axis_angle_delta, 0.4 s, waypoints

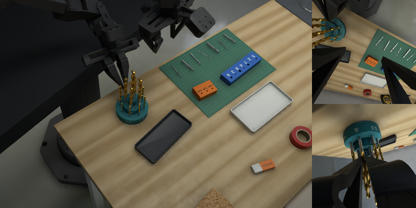R 310 -70 874, 79 -30 -54, 37 93 1, 5. L 351 34 982, 4 4 -100, 3 100 4, 66. Camera 659 -449 1566, -30 47 -83, 77 63 8

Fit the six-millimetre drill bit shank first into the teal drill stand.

right position: 0.0 0.0 -0.5; gripper: 0.0
left position: 0.0 0.0 0.1; rotation: 0.78 0.51 0.36 0.1
